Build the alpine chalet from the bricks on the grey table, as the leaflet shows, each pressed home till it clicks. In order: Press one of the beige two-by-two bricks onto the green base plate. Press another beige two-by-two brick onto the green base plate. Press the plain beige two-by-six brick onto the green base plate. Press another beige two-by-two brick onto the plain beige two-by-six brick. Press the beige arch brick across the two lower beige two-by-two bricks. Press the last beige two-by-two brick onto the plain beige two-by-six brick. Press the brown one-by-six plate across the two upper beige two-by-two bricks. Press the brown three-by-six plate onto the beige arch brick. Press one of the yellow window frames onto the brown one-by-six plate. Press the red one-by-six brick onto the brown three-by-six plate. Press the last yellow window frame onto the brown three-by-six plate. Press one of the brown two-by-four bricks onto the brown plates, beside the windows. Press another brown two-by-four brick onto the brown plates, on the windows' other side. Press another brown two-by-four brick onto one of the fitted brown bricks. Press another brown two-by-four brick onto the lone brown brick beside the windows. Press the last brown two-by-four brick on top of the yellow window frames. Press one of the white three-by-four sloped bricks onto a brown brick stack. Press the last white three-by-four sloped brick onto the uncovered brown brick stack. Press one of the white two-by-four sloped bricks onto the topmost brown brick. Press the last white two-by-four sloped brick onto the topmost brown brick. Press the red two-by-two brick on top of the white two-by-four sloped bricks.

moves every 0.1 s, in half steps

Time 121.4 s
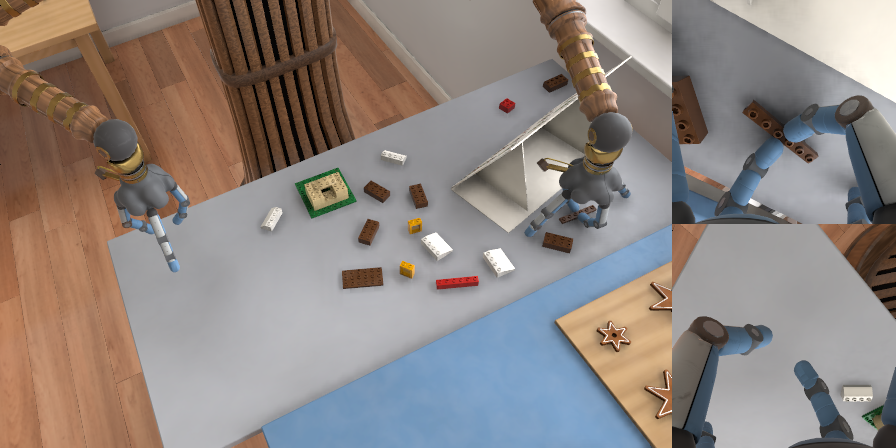C554 R367766453500600500592500538041t500470679i646500657m500530679r354500657e286659508 L615794464500600500463500593009t500514662i633500668m500485662r367500668e588689559

L500472502i492500505r506500504
L500462502i493500504
L500442502t500497498i493500504r504500502
L498418500e522462511
L494396498e528450509
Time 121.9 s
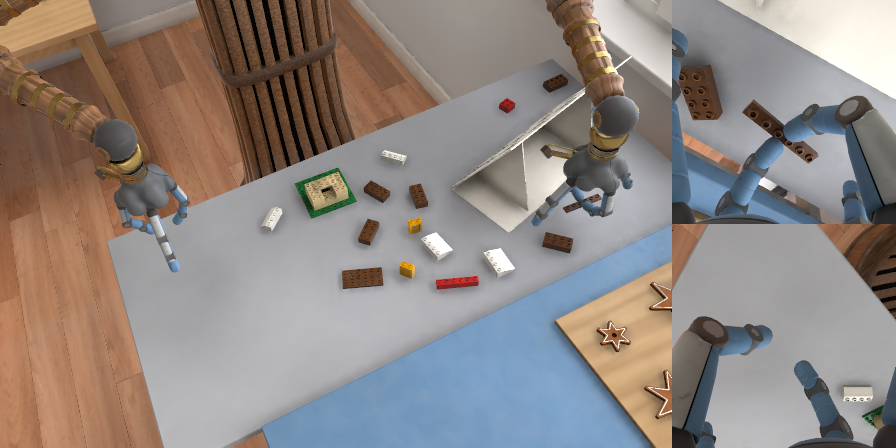C554 R367766453500600500592500538041t500470679i646500657m500530679r354500657e286659508 L615781464501600500463500593009t500514662i622500674m500485662r375500673e592683563

L490388496r503500502e524452507
L488396496e520454501
L484412492e514456492
L473436481e503472480
L453462467e491488466
